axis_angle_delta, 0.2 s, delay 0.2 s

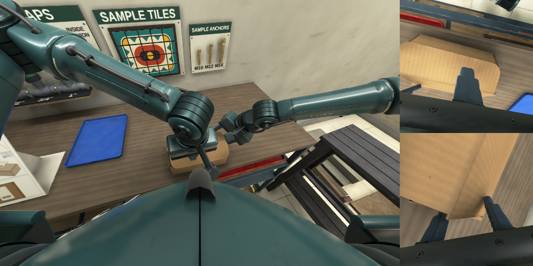R 436 -80 902, 30 45 -84, 46 70 55, 57. L 310 21 964, 21 4 -98, -26 97 -2, 0. Base. Head 0 50. Camera 105 -1 1315, 64 0 -76, 0 -100 0

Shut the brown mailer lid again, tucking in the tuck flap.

right position: 0.0 0.0 -1.0; rotation: 0.05 0.91 0.41 0.1; gripper: 6.0
left position: -0.1 -0.4 -1.2; rotation: 0.45 -0.12 -0.88 2.1
base: 0.0 0.0 0.0
